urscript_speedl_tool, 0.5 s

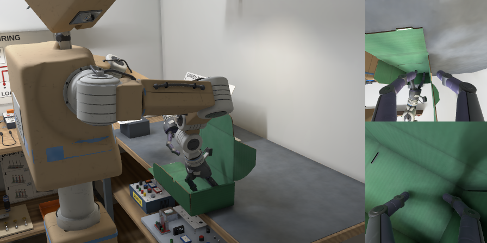R 62 641 1207, 23 93 28, 78 -1 -62, 70, tips 0 -43 146, 0 43 146. L -6 586 1466, 34 61 -71, 92 -4 40, 43, tips 0 30 146, 0 -29 147. Base. Camera 659, -1 30 95, 100 2 0

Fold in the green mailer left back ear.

speedl(in_tool([0.000, 0.000, 0.000, 0.00, 0.00, 0.00]), a=5) # right
rq_move(117) # right
set_thumb([0.000, 0.000, 0.000]) # right
set_index([0.000, 0.000, 0.002]) # right
speedl(in_tool([-0.004, 0.004, 0.004, 0.00, 0.00, 0.00]), a=5) # left
rq_move(166) # left
set_thumb([0.000, 0.000, 0.000]) # left
set_index([0.000, 0.000, 0.000]) # left
set_base([0.000, 0.000, 0.000])
